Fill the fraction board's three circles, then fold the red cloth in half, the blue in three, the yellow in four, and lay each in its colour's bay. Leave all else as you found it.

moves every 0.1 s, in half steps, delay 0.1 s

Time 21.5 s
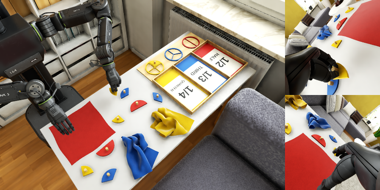C555 R407699353500600500568500427081t513490603i518589604m503590605r489590602l476588586e320639346 L455715413500600500457500590003t513467604i520450605m505453605r492465547l482465543e436656506

L597498572500456498500
L597498572500456498500
L597496572500456498500
L597496572500456500500t499490496m500503498r500499499e493504517
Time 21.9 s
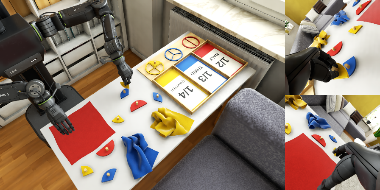C555 R407699353500600500568500427081t513490603i518589604m503590605r489590602l476588586e320639346 L468715422500600500440500580003t513467604i520450605m505453605r492465547l482465543e434658513

L596496574500456500500e493500515
L597496572500456498500e497498508
L597498572500456498500e500498500
L597498572500456498500
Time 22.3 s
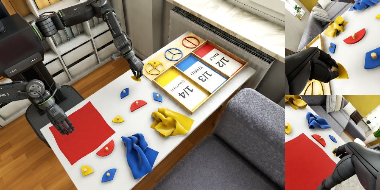C555 R407699353500600500568500427081t513490603i518589604m503590605r489590602l476588586e320639346 L485715435499600500422500562003t512468604i520450605m505453605r492464547l482465543e433659516

L595498572500458498500
L588502566500460498500
L577506560500466498500
L561512547500474498500
